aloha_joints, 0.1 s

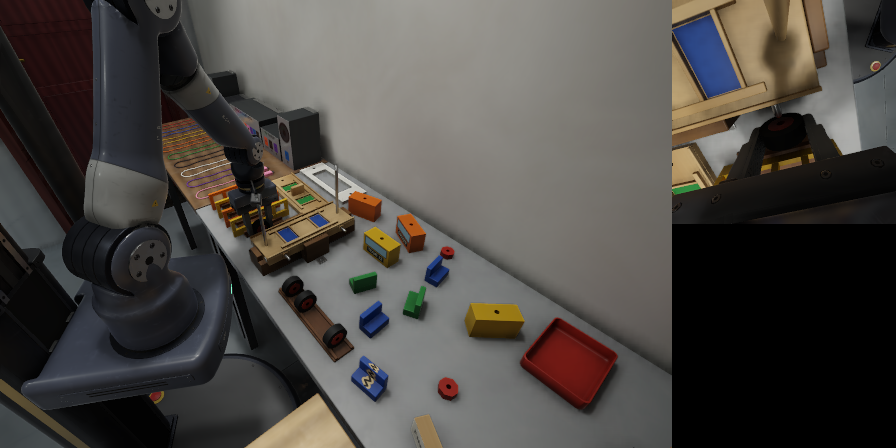R joints -59 34 113 -1 34 122, 237 287 51, 0 -1 -100, -89 -46 0, 46. Torso joints 457. Base. Camera 337 -426 594, 12 78 -62, 99 -16 -2
[-1.021, 0.586, 1.968, -0.011, 0.593, 2.122, 0.42, 0.457, 0.000, 0.000, 0.000]

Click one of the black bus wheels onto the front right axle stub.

[-1.012, 0.585, 1.973, -0.011, 0.589, 2.113, 0.33, 0.457, 0.000, 0.000, 0.000]
